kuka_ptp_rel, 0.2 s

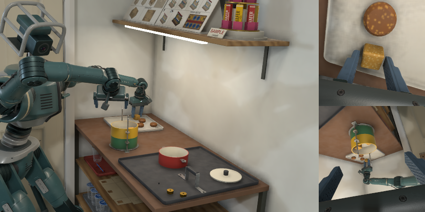R joints -51 146 60 102 -17 55 111, 399 -9 290, -22 68 -70, -95 -30 0, 110. L joints 60 84 -75 52 -95 80 -74, 300 740 32, -15 13 -98, -68 -73 0, 43. Torso joints 367. Base. Camera 941 -1549 725, -21 94 -26, 97 23 5

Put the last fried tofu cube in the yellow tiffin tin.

L: PTP_REL {A1 -0.65, A2 -0.49, A3 -0.30, A4 -0.60, A5 0.45, A6 -0.87, A7 -0.09}
